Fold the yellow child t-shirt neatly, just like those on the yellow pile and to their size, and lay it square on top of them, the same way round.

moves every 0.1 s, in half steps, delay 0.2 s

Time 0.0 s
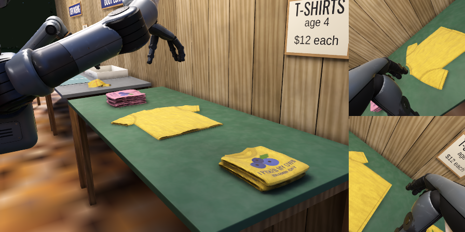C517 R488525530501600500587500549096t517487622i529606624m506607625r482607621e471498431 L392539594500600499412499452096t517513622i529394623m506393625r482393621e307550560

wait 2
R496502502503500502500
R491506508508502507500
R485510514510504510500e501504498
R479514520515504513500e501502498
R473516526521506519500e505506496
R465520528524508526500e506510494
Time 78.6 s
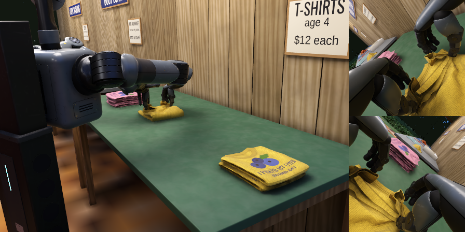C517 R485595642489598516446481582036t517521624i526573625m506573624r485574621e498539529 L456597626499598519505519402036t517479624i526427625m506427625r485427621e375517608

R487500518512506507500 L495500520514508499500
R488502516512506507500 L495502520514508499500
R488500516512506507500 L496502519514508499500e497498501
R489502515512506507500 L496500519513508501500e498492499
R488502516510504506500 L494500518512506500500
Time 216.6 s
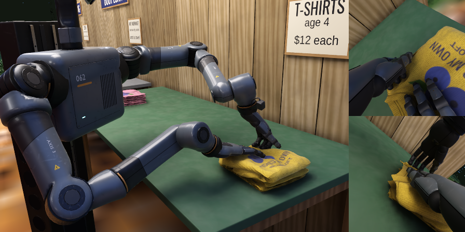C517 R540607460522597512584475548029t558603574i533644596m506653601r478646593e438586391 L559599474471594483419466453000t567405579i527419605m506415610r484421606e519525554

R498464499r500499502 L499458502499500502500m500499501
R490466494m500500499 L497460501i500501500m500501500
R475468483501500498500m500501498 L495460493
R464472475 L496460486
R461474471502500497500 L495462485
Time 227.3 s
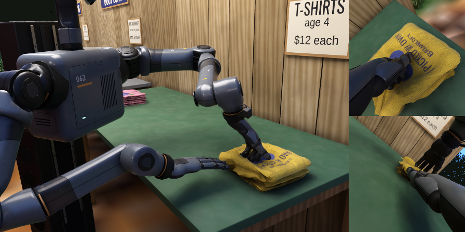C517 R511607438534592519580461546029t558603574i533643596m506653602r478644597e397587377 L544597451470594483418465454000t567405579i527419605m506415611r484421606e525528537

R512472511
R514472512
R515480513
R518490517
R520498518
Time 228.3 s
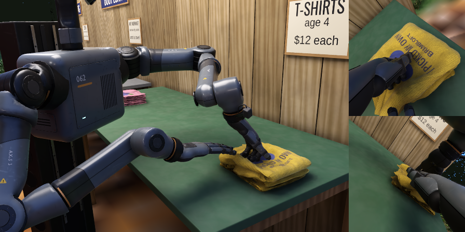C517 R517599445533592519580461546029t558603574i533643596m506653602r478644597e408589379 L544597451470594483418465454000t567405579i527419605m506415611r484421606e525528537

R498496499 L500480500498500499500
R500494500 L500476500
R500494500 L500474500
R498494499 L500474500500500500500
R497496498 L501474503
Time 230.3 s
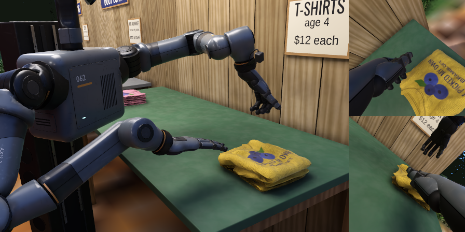C517 R509593440530594517581466547029t558603574i533643596m506653602r478644597e404585374 L555564468470594482418466454000t567405579i527419605m506415611r484421606e519513551

R490494494499500502500 L511484518
L507490511
hold
hold
hold
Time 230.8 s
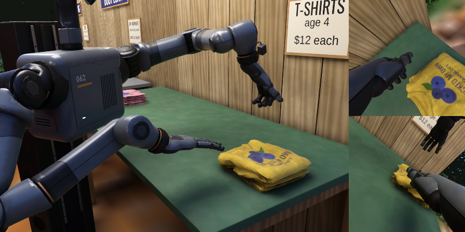C517 R506592439529594516582467547029t558603574i533643596m506653602r478644597e402583372 L558560472470594483418466454000t567405579i527419605m506415611r484421606e517511554

R501494498499502502500 L497498505501502498500
R504490498 L494498510501506498500
R506484497498504503500 L492496514499510497500
R508480493499506506500 L490494517500514496500
R512476491499508506500 L489492524501516494500
R515472490499510506500 L486492529501520494500
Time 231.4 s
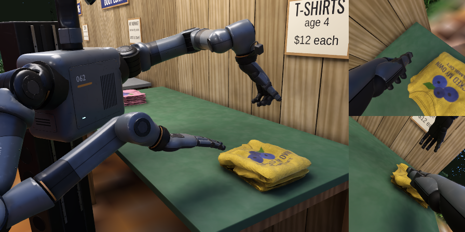C517 R507590438527595515583469546029t558603574i533643596m506653602r478644597e404583372 L557560474471594484416467457000t567405579i527419605m506415611r484421606e515511557

R515468490498510508500 L484492532500522496500
R516466488496510507500 L484492532500524496500
R518466489496512507500 L484490532501524494500
R518466489498512508500 L483490534501524494500
R516466488498510508500 L483490534501522494500
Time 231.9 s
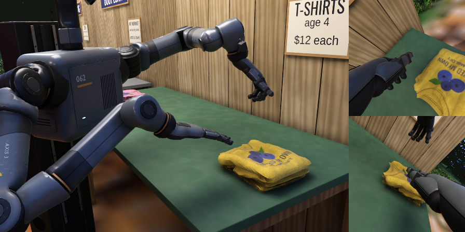C517 R511582435522597511589475539029t558603574i533643596m506653602r478644597e414581371 L553557482474596490408472474000t567405579i527419605m506415611r484421606e508509566

R516468488498510508500 L484490532501522494500
R516468488498512508500 L484490532500524493500
R519466488498512508500 L484490532500524493500
R518466489496510507500 L483490534501524494500
R516466488496510507500 L483490534501524494500
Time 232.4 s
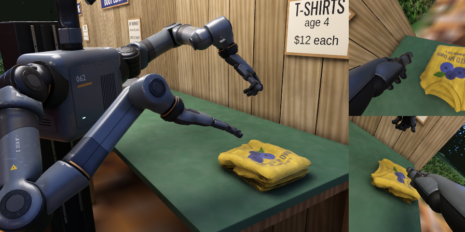C517 R515574432515599507594483530029t558603574i533643596m506653602r478644597e426577370 L549555491478598495403478495000t567405579i527419605m506415611r484421606e496505576

R516468488498510508500 L483490534501522494500
R516468488498510508500 L484492532501522494500
R515472490496510507500 L486492529500518496500e444478514
R511476493497508505500 L489494526499514497500e441460503
R509480492498506503500 L490494522500514496500e433434484
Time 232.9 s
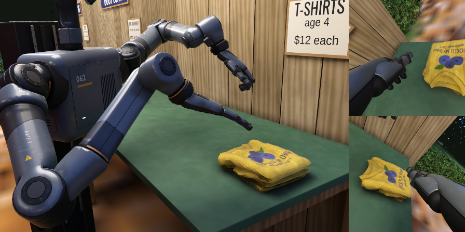C517 R519565429508600503597491521029t558603574i533643596m506653602r478644597e437571371 L545552500484599500403485516000t567405579i527419605m506415611r484421606e480501583

R510478490500508504500 L486492520500516496500e412398456
R513474489499508506500 L484492521502520497500e398374420
R512474491497508505500 L486492520502520497500m500501500e418404422
R511478493497508505500 L492492518500518496500e449462464
R510482494500506504500 L497494517499512497500e475494495
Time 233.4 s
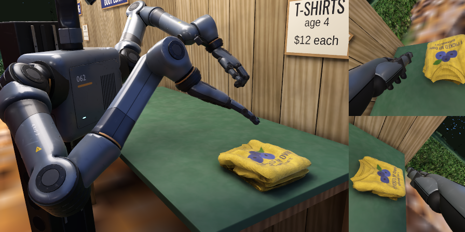C517 R523558427503600501599497514029t558603574i533643596m506653602r478644597e445566372 L542551507488599502406488531000t567405579i527419605m506415611r484421606e459480575

R508486498498504503500e510480494 L500498512
R504492498499502502500e505480491
Re502492497
hold
hold
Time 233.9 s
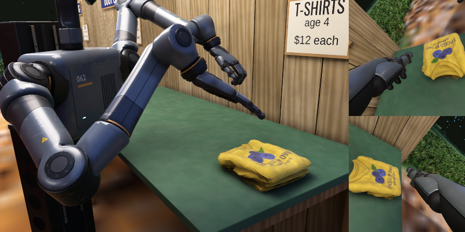C517 R525554425500600500600501509029t558603574i533643596m506653602r478644597e449561371 L541549510491600503409490540000t567405579i527419605m506416611r484421606e452475570

hold
hold
R500500500 Li500499500
Lt508511507i500497507m500498501
Lt511540526i501488517m500494506r500498503
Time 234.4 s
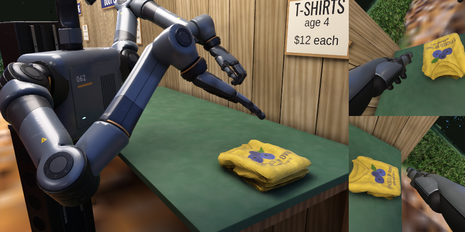C517 R525554425500600500600500509029t558603574i533643596m506653602r478644597e449561371 L541549510491600503409490539000t567405579i527419605m506416611r484421606e452475570

Lt492570540i501480517m500489509r499486512
Lt453588535i502479508m500482510r498477514
Lt442570517i501492502m500488506r498478509
Lt458538502i500500501r499490503
Lt482516496i500499500m500496501r500496501
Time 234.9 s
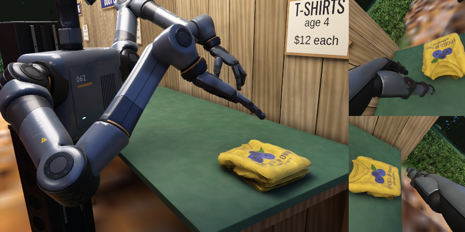C517 R525554425500600500600500509029t558603574i533643596m506653602r478644597e449561371 L541549510491600503409490539073t548487625i529395623m506399622r483401620e452475570

Lt493506498i500498500r500498500
hold
Ri500499500
Rt512491505i499494506m500497502
Rt523465522i498486513m500490509r501494506
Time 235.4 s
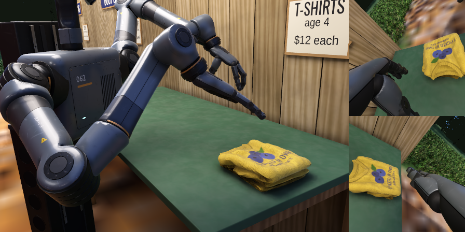C517 R525554425500600500600500509029t558603574i533643597m506653602r478644597e449561371 L541549510491600503409490539096t517513622i529395624m506393624r482393621e452475570

Rt512435539i497472522m500474517r501487512
Rt475415544i497471520m500464518r503473519
Rt443420528i498480512m500470511r502477515
Rt450451510i499490505m500481505
Rt473473498r501488505
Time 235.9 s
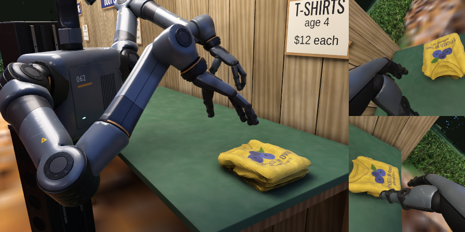C517 R525554425500600500600500509073t562527620i530613621m506620622r480623614e449561371 L541549510491600503409490539096t517513622i529395624m506393624r482393621e452475570

Rt487489497
hold
hold
hold
hold
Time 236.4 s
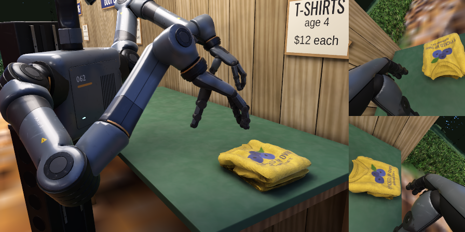C517 R525554425500600500600500509096t518488622i529607623m506607625r482607621e449561371 L541549510491600503409490539096t517513622i529395624m506393624r482393621e452475570

hold
hold
hold
hold
hold
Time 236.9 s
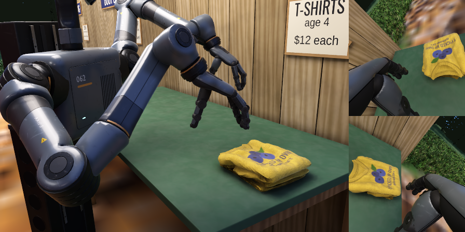C517 R525554425500600500600500509096t517487622i529607623m506607625r482607621e449561371 L541549510491600503409490539096t517513622i529395624m506393624r482393621e452475570

hold
hold
hold
hold
hold
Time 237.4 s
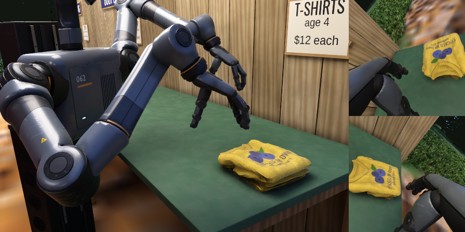C517 R525554425500600500600500509096t517487622i529607623m506607625r482607621e449561371 L541549510491600503409490539096t517513622i529395624m506393624r482393621e452475570

done
